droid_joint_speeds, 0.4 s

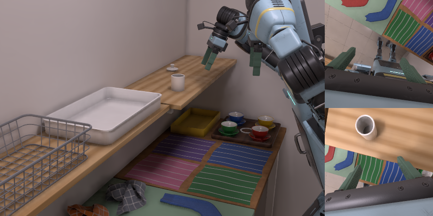R joints 140 42 -77 105 -79 101 56, 470 -181 462, 38 7 -92, 17 -98 -1, 87. L joints 163 40 -85 100 -41 115 -105, 313 189 542, 0 0 -100, 0 -100 0, 110. Torso joints 447. Base. Camera 451 1475 842, 11 -94 -33, -99 -12 0

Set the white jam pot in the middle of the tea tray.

[-0.08, -0.29, -0.07, -0.46, -0.24, -0.10, -0.21, 0.25, 0.00, 0.00, 0.00, 0.00, 0.00, 0.00, 0.00, 0.00, 0.000, 0.000, 0.000, 0.000]
